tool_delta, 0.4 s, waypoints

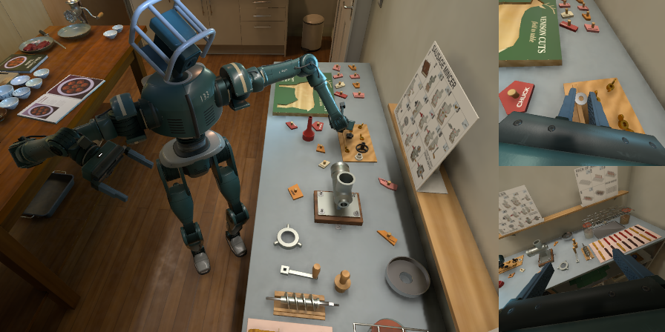R -330 619 547, 86 40 -32, -35 0 -94, 110. L 435 1054 1273, 34 61 72, 90 1 -43, 23. Base. Camera 1118, -4 73 69, 100 5 0

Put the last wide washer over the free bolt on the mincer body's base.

R500500500 L529507401464494533495 B500500500
